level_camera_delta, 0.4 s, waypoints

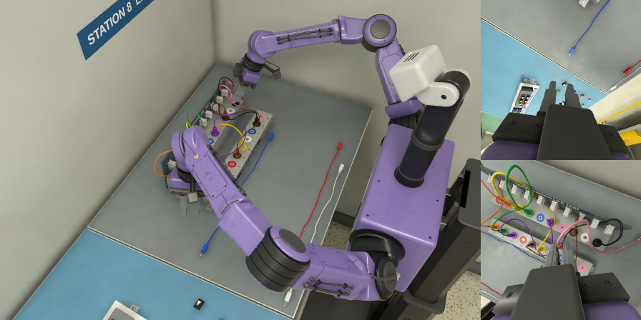R -16 959 1091, -40 91 -11, -16 5 99, 11. L -127 917 611, -8 98 -16, 100 7 -7, 21. Base. Camera 1149, 0 76 65, 100 0 0

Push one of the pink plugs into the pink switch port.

R457553491503508522489 L500500500 B500500500
